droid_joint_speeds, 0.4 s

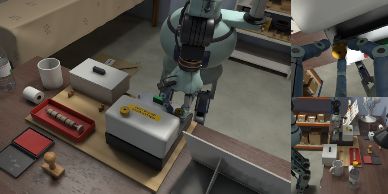R joints -4 28 120 -6 19 163, 425 24 118, 9 -2 -100, -90 -43 -8, 35, tips 0 -27 147, 22 12 146, -19 17 146. Torso joints 273. Base. Camera 998 73 648, -73 -20 -65, -30 95 5

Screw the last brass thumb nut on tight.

[0.00, -0.03, 0.00, 0.02, 0.03, -0.04, 0.74, 0.000, 0.000, 0.000, -0.001, -0.004, 0.001, -0.009, -0.008, 0.002, 0.000, 0.000, 0.000, 0.000]
